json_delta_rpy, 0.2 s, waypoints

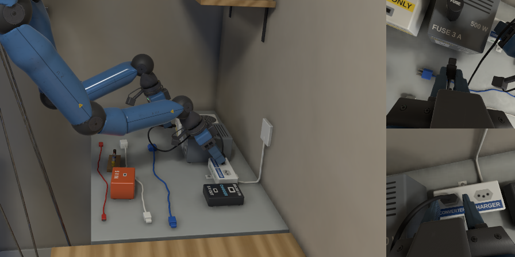R 683 7 63, 61 0 -79, 0 -100 0, 47. L 519 139 130, 39 0 -92, 14 -99 6, 19. Base. Camera 274 -1398 782, 20 90 -39, 98 -19 7

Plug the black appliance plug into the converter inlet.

{"right": {"position": {"x": -14.1, "y": 0.7, "z": 16.6}}, "left": {"position": {"x": -0.5, "y": -0.1, "z": 0.3}, "grip": 0.00}, "base": {"forward": 0.1, "left": 0.1, "turn_left": 0.0}}
